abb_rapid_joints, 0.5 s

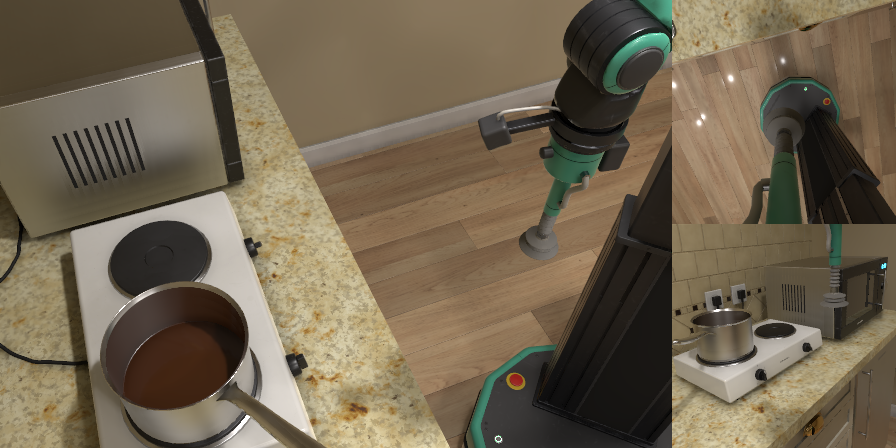R joints 47 10 -7 122 -1 54 -172, 296 -263 305, 0 -2 -100, -82 -58 1, 40. Torso joints 891. Camera 829 -272 915, -59 -27 -76, -41 91 -1
MoveAbsJ [47.4,10.2,-7.1,122.5,-1.1,53.7,-171.9], vmax, fine, tool0;
g_MoveTo 40.0;
Set_torso [890.6];

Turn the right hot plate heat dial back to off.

MoveAbsJ [48.5,11.5,-6.6,121.6,-2.6,51.0,-168.3], vmax, fine, tool0;
